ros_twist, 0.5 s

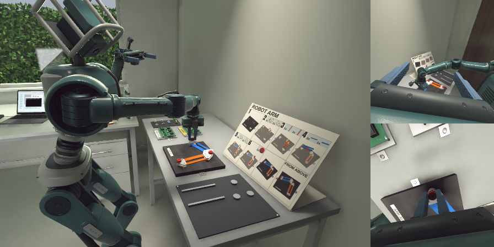R 514 94 52, 1 0 -100, 100 -8 1, 20. L 305 278 453, 59 -81 -7, -81 -58 -12, 110. Base. Camera 170 -864 523, 28 89 -36, 96 -29 2

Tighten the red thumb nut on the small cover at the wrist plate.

right_twist: {linear: {x: -0.001, y: 0.000, z: 0.000}, angular: {x: 0.00, y: -0.01, z: -2.08}}
right_gripper: {position: 0.000}
left_twist: {linear: {x: 0.000, y: 0.000, z: 0.000}, angular: {x: 0.00, y: 0.00, z: 0.00}}
left_gripper: {position: 0.110}
cmd_vel: {linear: {x: 0.000, y: 0.000}, angular: {z: 0.000}}
